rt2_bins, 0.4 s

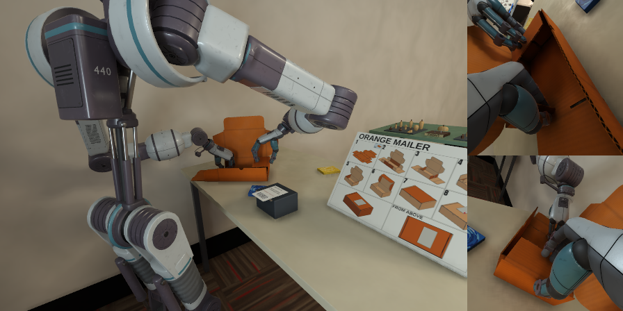R 643 -104 90, -5 16 -99, -32 93 17, 50, tips 21 22 153, 30 94 155, 6 91 154. L 596 107 23, 33 17 -93, -47 88 0, 0, tips 20 -46 152, 26 -63 152, 6 -63 154. Base. Camera -433 -581 481, 82 50 -29, 50 -86 -9

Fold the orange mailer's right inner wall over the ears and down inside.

0 127 130 111 120 125 128 215 129 143 125 128 119 126 128 124 127 128 128 128 128 128 128 254 128 128 128 128 128 128 128 128 128 128 128 128
